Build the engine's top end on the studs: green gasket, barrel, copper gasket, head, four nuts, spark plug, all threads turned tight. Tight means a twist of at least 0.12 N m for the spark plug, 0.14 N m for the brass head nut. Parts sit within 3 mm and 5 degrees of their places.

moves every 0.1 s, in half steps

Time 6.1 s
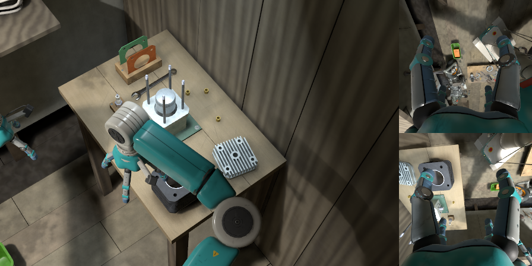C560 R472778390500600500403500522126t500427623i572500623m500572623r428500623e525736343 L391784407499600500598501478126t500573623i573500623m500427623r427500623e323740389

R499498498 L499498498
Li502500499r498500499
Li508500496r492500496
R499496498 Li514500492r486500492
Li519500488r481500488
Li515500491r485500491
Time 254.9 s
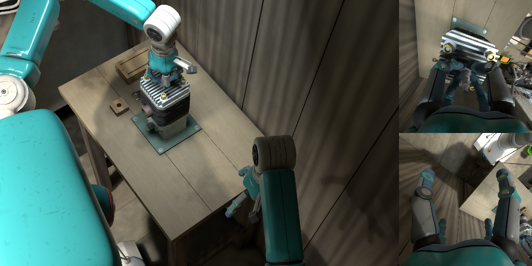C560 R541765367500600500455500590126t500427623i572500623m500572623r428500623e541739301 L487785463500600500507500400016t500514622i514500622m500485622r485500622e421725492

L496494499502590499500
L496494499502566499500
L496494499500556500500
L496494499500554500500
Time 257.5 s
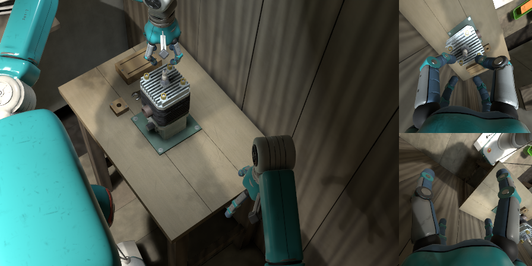C560 R541765367500600500455500590126t500427623i572500623m500572623r428500623e541739301 L487758463500600500435500424049t500532623i531500623m500469623r469500623e421716489

hold
hold
hold
hold
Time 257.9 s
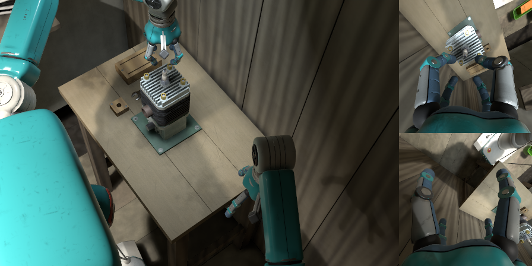C560 R541765367500600500455500590126t500427623i572500623m500572623r428500623e541739301 L487758463500600500435500424050t500532623i531500623m500469623r469500623e421716489

hold
hold
hold
hold
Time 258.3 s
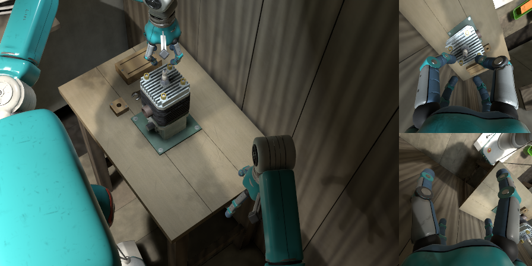C560 R541765367500600500455500590126t500427623i572500623m500572623r428500623e541739301 L487758463500600500435500424050t500532623i531500623m500469623r469500623e421717489

done
